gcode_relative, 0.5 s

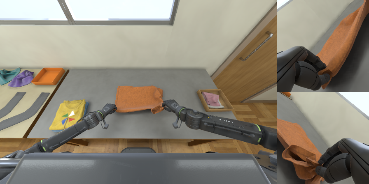R 397 -175 933, 30 16 -94, 82 46 34, 0, tips 14 36 102, 17 49 105, 4 48 105, -11 43 103, -23 46 92. L 413 177 849, 29 -17 -94, -82 47 -34, 0, tips 14 -37 102, 18 -48 106, 3 -47 105, -11 -41 102, -23 -43 92. Base. Head 0 54. Camera 125 0 1491, 58 0 -81, 0 -100 0

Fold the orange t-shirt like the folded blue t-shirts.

T1 G91 G1 X-19.7 Y-0.1 Z-21.3 A-0.1 B-0.2 C1.0 S0.0
T2 G91 G1 X-21.3 Y0.6 Z-19.1 A-0.5 B-0.5 C-0.5 S0.0
